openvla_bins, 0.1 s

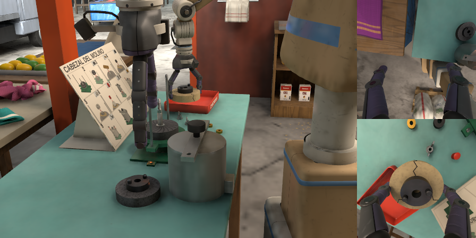R 25 -97 1461, 3 93 36, -89 19 -42, 102, tips 0 -60 147, 0 59 147. L -45 -4 556, 3 93 36, 3 -36 93, 126, tips 0 75 146, 0 -74 147. Base. Camera 522, -3 -93 -36

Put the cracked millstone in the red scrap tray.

128 128 128 128 128 128 176 128 128 128 128 128 128 128 128 128 128 128 128 255 128 128 128 128 128 128 126 117 128
